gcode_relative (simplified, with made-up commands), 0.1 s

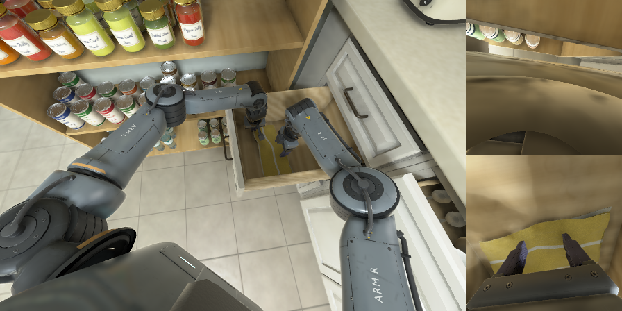R 593 -6 491, -2 3 -100, -74 -67 0, 72. L 627 161 477, 23 4 -97, 60 -79 11, 2. Base. Head 31 69. Camera 208 29 1183, 31 19 -93, 52 -85 0

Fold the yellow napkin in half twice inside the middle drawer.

T2 G91 G1 X-1.0 Y0.5 Z0.0 A0.2 B0.1 C0.0 S29.1
